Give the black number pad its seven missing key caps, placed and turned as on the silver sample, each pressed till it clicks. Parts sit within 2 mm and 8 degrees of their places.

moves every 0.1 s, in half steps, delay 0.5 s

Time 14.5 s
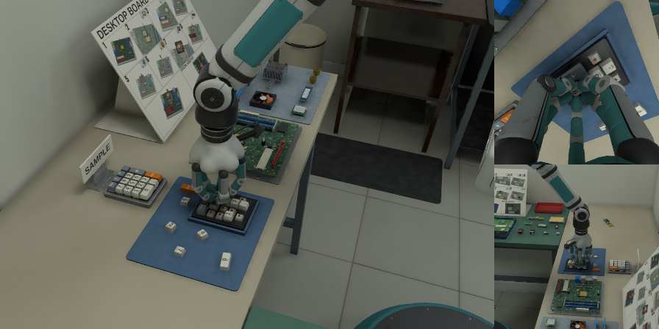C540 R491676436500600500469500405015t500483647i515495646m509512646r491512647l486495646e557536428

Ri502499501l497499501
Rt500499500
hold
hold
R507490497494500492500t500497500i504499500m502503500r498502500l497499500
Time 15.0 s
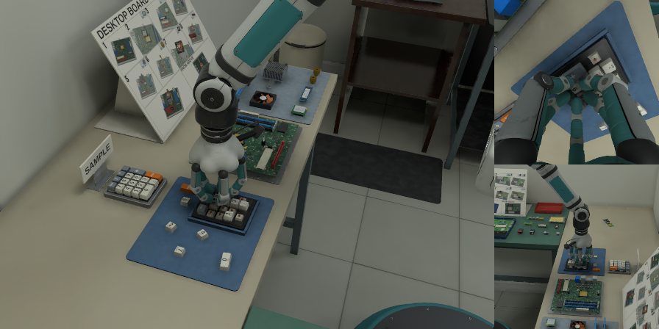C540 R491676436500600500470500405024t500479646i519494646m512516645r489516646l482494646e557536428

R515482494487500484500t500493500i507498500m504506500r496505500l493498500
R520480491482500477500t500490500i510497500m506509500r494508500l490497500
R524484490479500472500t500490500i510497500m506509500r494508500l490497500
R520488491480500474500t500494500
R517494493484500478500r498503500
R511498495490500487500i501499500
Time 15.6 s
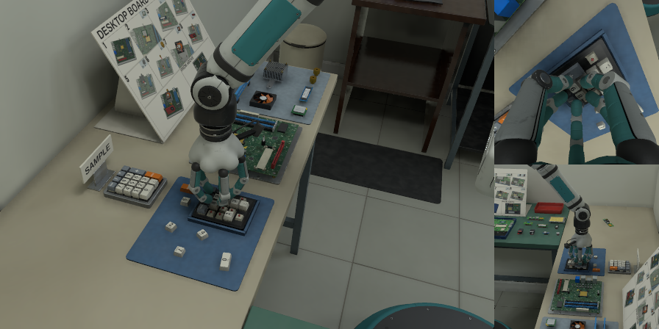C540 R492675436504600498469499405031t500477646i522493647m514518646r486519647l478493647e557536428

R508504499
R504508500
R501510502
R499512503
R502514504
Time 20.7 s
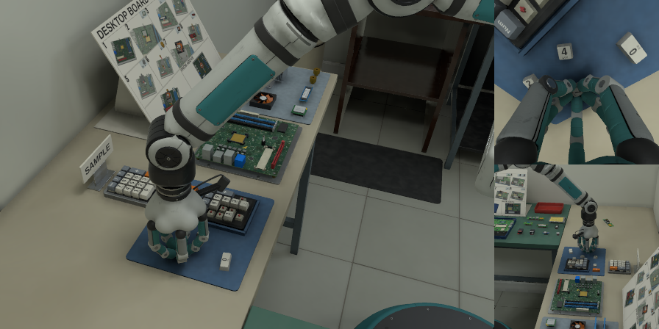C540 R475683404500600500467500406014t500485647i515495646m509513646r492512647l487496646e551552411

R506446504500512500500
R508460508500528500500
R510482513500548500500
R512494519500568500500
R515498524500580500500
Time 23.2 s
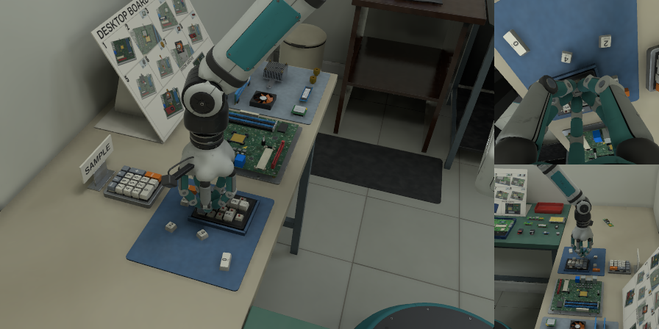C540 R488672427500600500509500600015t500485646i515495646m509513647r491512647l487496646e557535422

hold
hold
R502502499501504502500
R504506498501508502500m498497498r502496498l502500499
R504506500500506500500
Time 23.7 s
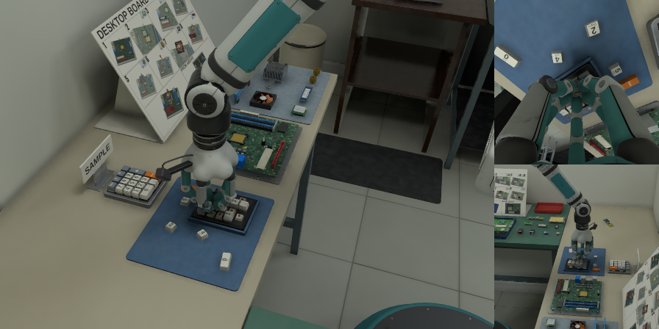C540 R489674428501600500528500596015t500485646i515495646m509513647r491512647l487496646e557536424

R503504501
hold
R503500501t500502499i498500499m499498499r501497498
Rt500501500i499500500m500499500r500499500l501500500
Rt500499500i501500500m500501500r500501500l499500500
Rr500501500
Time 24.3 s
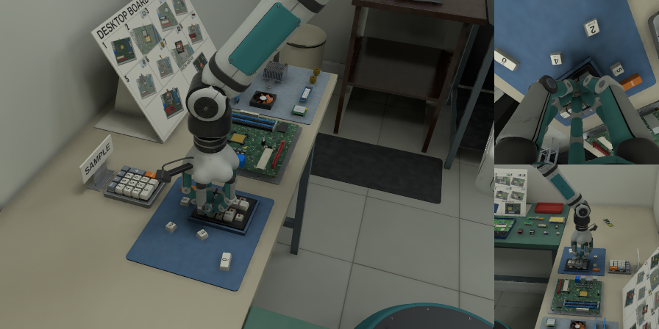C540 R489676428500600500532500595014t500485646i515495646m509512646r491512647l486496646e557536424

Ri501500500m501501500r499501500l499500500
Rt500499500i501499500m501501500r499501500l499499500
Rt500497500i503499500m502503500r498503500l497499500
Rt500494500i505498500m503504500r496505500l495498500
Rr497504500l495498500
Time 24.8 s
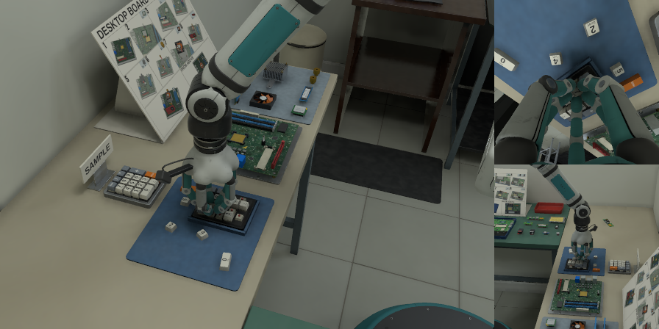C540 R489676428500600500532500595016t500484647i515495646m509513647r491513647l486495646e557537424

hold
hold
hold
R508490499501500491500t500498500i502500500m501501500r499501500l498500500
R515482500500500480500t500495500i505498500m503504500r497504500l495499500
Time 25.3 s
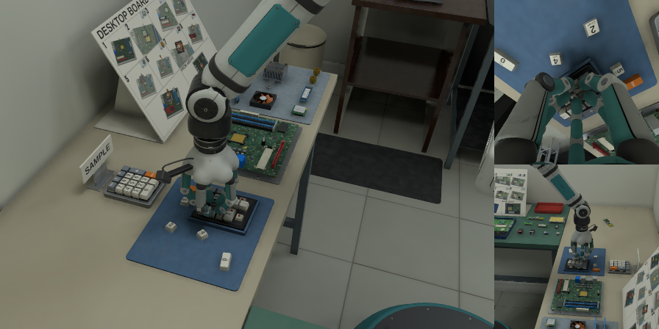C540 R489676428500600500532500595024t500480647i519494646m511516646r488516647l482494646e557537424

R522482500498500470500t500492500i508497500m505507500r495507500l491497500
R526486500499500466500t500490500i510497500m507509500r494509500l489496500
R524490501499500468500r495507500
R520492500500500474500
R513498501499500483500t500498500
R506502499
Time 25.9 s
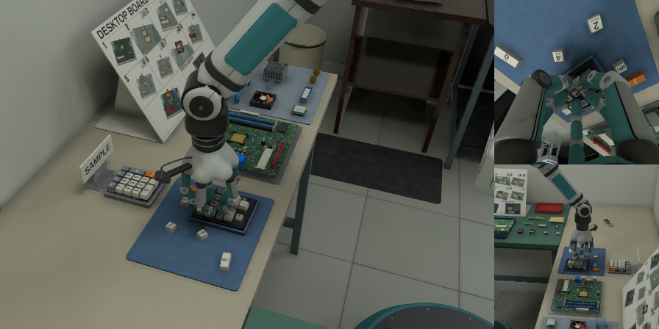C540 R490674428507600500532498595031t500476647i522493646m513519646r486519647l478493646e556538423

R503506501501500497500
R503510501
R500514500
R500514500i502499501
hold
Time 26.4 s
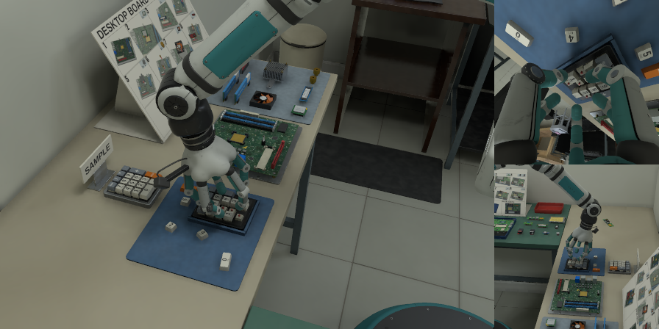C540 R496672428532595499530491595052t500466647i532490646m520527646r480528647l468489646e553545423

R504508500i506497503
Ri508497504
Ri509496504
Rt500502500i506498504m499499500r501498500
R506500499500500500500t500504500i502499503m498497500r502497500l504501500
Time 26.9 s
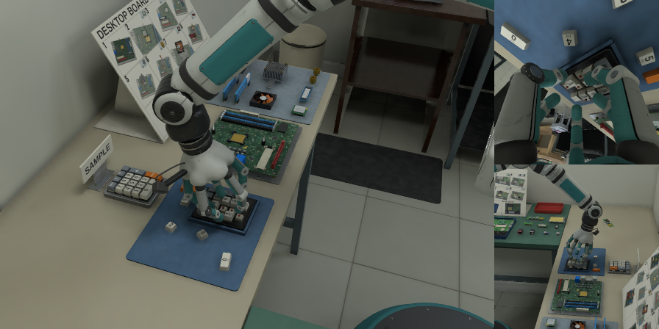C540 R495675428532595500530490595053t500465647i528491644m520528646r480528647l467489646e552548423

R502494495500500504500t500504500r502497500
R488486477498496516500t500501500i503499502m500499500r501499500l500501500
R472482460497492529500t500503499i498500500m497497499r503496498l503501499
R462490451499488539500t500501500i500499500m499499500r500499500l501501500
R462502451499488539500
R474508465498492527500r499501501
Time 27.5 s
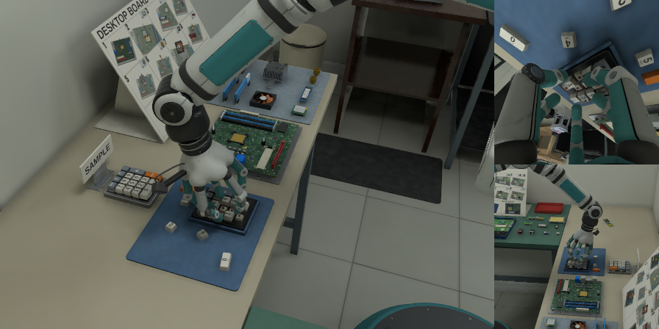C540 R495675428532595500530490595050t500467647i527492645m520527646r481527647l468489646e552548423

R489506485499498513500
R498504496
R500500500499500503500
R503498501
hold
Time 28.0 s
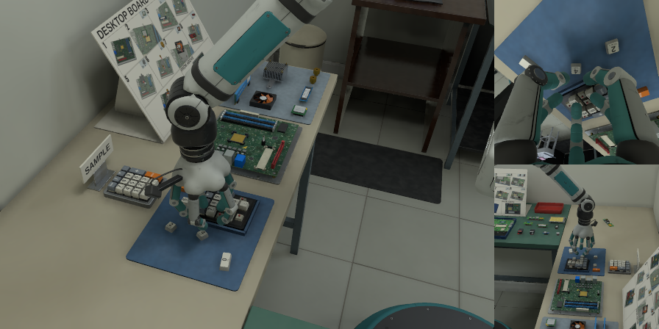C540 R487673418507600500524498597044t500470646i528491646m517524646r482524646l471491646e555539418

R503498501t500502500i499501500m499499500r501499500
R502508499t500505500i496502500m497496500r503496500l504501500
R504518498l507502500
R504526498t500505500i496501500m497496500r503496500
R502526499t500505500i496501500m497496500r503496500l504501500
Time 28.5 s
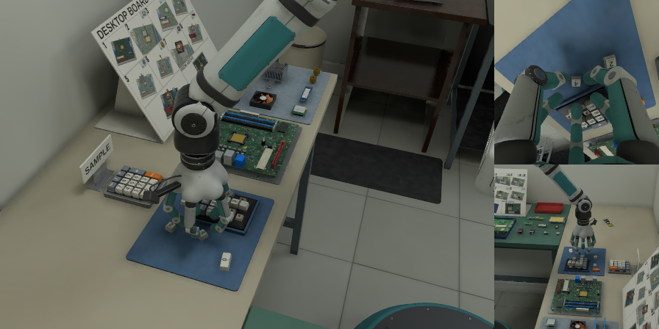C540 R484675415500600500523500597044t500470647i528490646m518524646r482524647l471491646e556539417

R502520499i496501500m497496500r503496500l504501500
R502512499t500501499i498501499m499498499r502498499l502501499
R504508500t500503499i496501499m498497499r503496498l504501499
R503504501t500502500i498501500m499498500r502498500l502500500
R503500503t500503501i497501501m498497501r502497501l503501501
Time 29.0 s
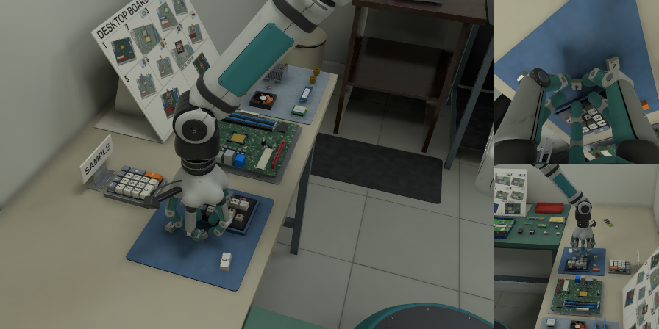C540 R485678415500600500523500597035t500475647i525492646m515521647r485521647l476492646e554541417

Rt500503501i497501501m498497501r502497501l503501501
R503496503t500504500i496501500m497496500r503496500l504501500
Rt500504500i495502500l505502500
Rt500503499i495501498m497496498r503496498l504502498
Rt500503499i496501498l503501498
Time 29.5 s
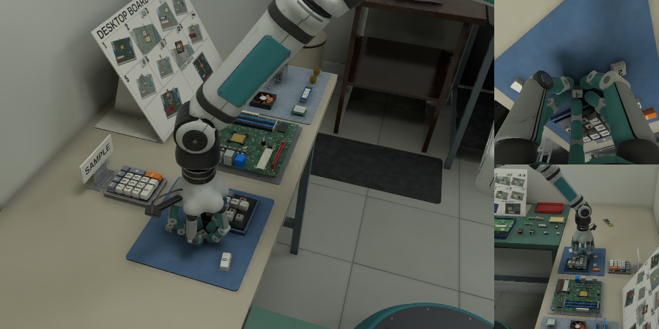C540 R485683415501600500523500597024t500480646i520494646m512517646r488516646l480494646e553544417

R503496501t500503498m497496498r503496498l503501498
R503484501
R503468501500498500500
R503452501500494500500t500503499i498501499
R505446502500488500500
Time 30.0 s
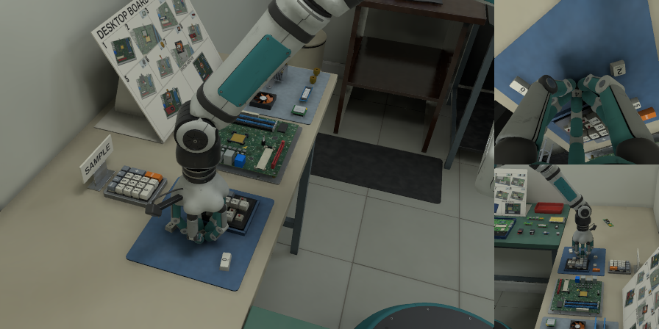C540 R485682415500600500523500597015t500484647i515495647m509513647r491512647l485495646e553544417

R507460506500472500500
R509482511500452500500
R510494513500432500500
R513498516500418500500
R516498517500412500500
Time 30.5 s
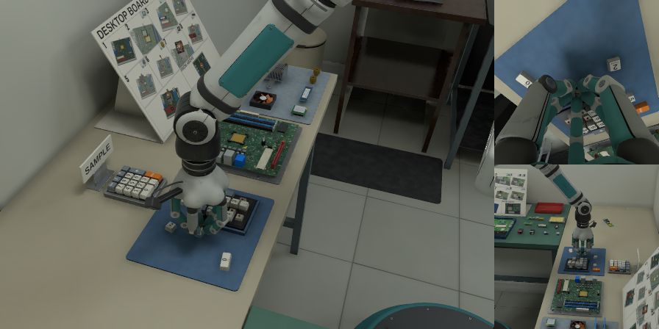C540 R485677415500600500521500598014t500485646i515495646m509512646r491512647l486495645e555540417

R516498517500408500500
R516496517500408500500
R516498517500408500500
R514498518500408500500
R515498515500408500500
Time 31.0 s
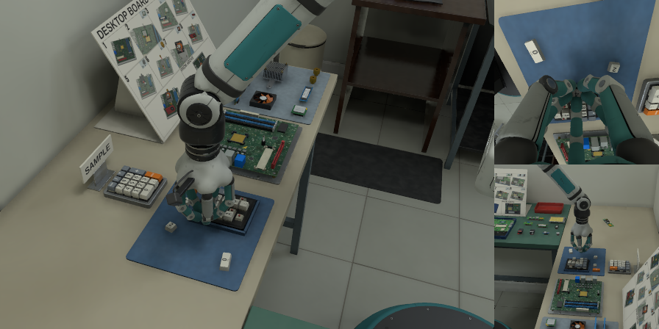C540 R487672418500600500472500596014t500485647i515495646m509512646r491512647l486495645e557535418

R515498515500410500500
R515500515500416500500
R513504514500430500500r503496497l501501499
R509506511500448500500
R507506506500470500500
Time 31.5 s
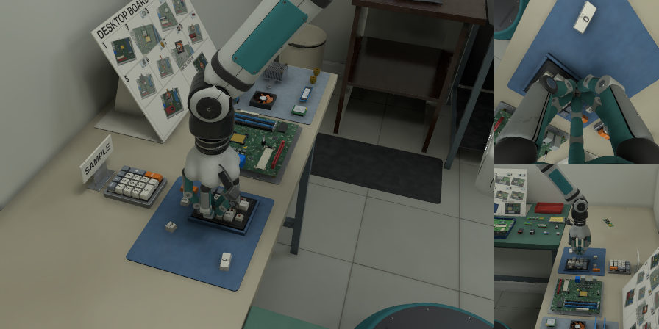C540 R490672423500600500409500543014t500485647i515495646m509512646r491512647l486495645e559533421

R503504503500486500500
hold
hold
hold
R504504498
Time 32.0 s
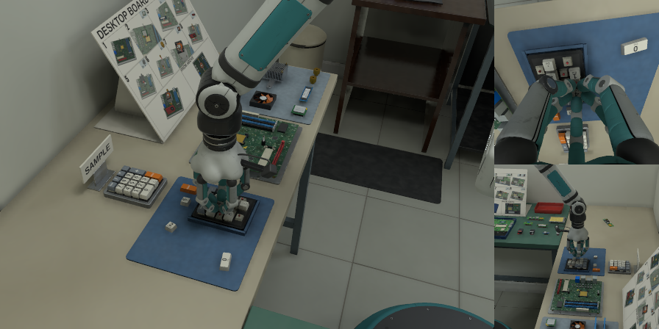C540 R493673426500600500403500475013t500485647i515495646m509512646r491512646l486495645e559532423

R504508498500498500500
R504508498
R502506499
hold
R503500501i499501500m498498499r502497499l501500500
